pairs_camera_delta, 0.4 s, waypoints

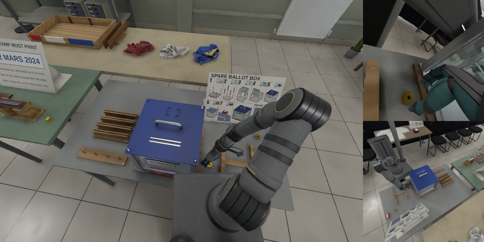R 146 212 782, -1 56 83, -87 41 -29, 44, tips 12 11 105, 18 68 105, 3 67 106. Base. Head 0 56. Camera 819, 0 -56 -83

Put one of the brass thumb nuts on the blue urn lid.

position x=+5 y=+20 z=+31 thumb thumb_x=+0 thumb_y=+0 thumb_z=+0 index index_x=+0 index_y=+0 index_z=+0 middle middle_x=+0 middle_y=+0 middle_z=+0
